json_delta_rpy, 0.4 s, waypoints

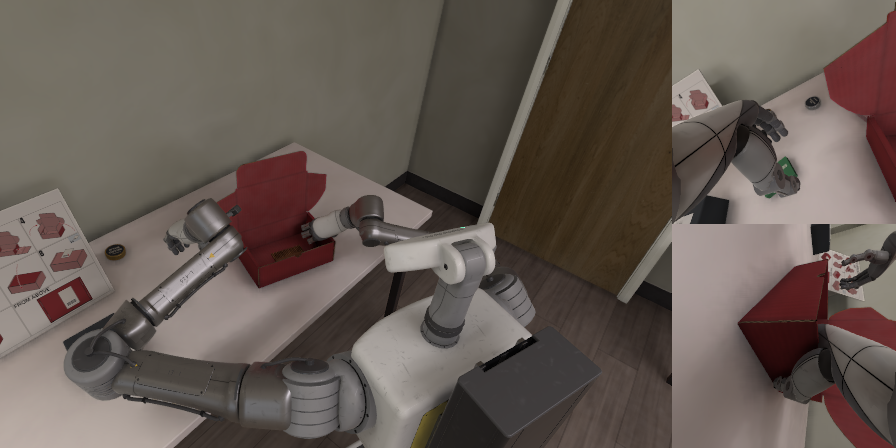R 685 -122 803, 69 -8 -72, 6 100 -4, 3, tips 17 42 133, 26 61 134, 6 62 134, -12 63 130. L 651 262 912, 9 -11 -99, -91 -42 -3, 67, tips 12 -10 134, 25 -93 135, 6 -93 135, -11 -93 132. Base. Camera -258 470 1748, 64 -45 -62, -52 -85 9

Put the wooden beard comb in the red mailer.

{"right": {"position": {"x": 0.3, "y": -0.1, "z": -0.8}, "rotation": {"roll": -0.1, "pitch": 0.0, "yaw": -0.1}, "grip": 0.00, "thumb": {"thumb_x": 1.0, "thumb_y": 38.0, "thumb_z": -22.0}, "index": {"index_x": -4.0, "index_y": -16.0, "index_z": -7.0}, "middle": {"middle_x": -0.2, "middle_y": -11.0, "middle_z": -5.1}, "ring": {"ring_x": 0.6, "ring_y": -5.0, "ring_z": -1.8}}, "left": {"position": {"x": 3.8, "y": 62.6, "z": -49.5}, "rotation": {"roll": 1.5, "pitch": 2.3, "yaw": 11.1}, "grip": 0.65, "thumb": {"thumb_x": 0.3, "thumb_y": 0.1, "thumb_z": 0.0}, "index": {"index_x": 0.0, "index_y": -0.2, "index_z": 0.0}, "middle": {"middle_x": 0.0, "middle_y": -0.2, "middle_z": 0.0}, "ring": {"ring_x": 0.0, "ring_y": -0.2, "ring_z": 0.0}}, "base": {"forward": 0.0, "left": 0.1, "turn_left": 0.0}}
